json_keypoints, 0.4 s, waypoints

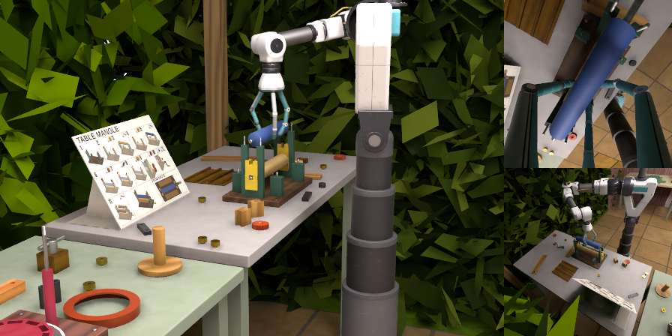R 337 -342 200, 0 0 -100, -97 23 0, 53, tips 0 -35 200, 26 18 199, -26 18 199. Base. Camera 6 1903 634, 17 -96 -24, -98 -17 -1
{"arm": {"points": [337.5, -341.9, 319.8, 372.7, -350.0, 199.7, 301.6, -333.1, 200.0], "thumb": [0.0, -35.5, 199.6], "index": [26.1, 17.7, 198.9], "middle": [-26.4, 17.6, 199.0]}, "base": [0.0, 0.0, 0.000]}

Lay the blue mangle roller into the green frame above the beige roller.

{"arm": {"points": [336.6, -342.0, 288.5, 365.2, -348.8, 168.6, 308.4, -334.9, 168.5], "thumb": [0.0, -26.2, 198.1], "index": [19.4, 11.0, 197.2], "middle": [-20.8, 11.7, 197.7]}, "base": [0.0, 0.3, 0.000]}
